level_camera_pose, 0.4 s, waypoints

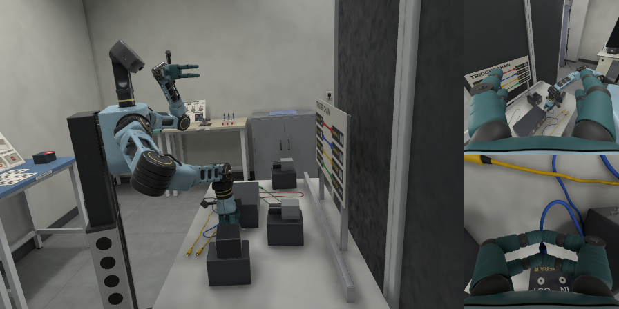R -43 541 977, 12 99 1, 17 -3 98, 0, tips 19 -5 108, 19 5 109, -19 5 105, -19 -5 106. L -206 -12 1308, 57 7 -82, -82 4 -57, 112, tips 19 66 131, 19 -66 131, -19 -66 131, -19 66 131. Base. Camera 1434, -2 26 97, 100 8 0
R489635494512599501517497598000t500500500i500500500m500500500r500500500 L449497577557507418418504443112t500500500i500500500m500500500r500500500 B500500500

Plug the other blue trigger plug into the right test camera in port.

R483647493500600500517500598000t500511491i500483485m500490492r500511491
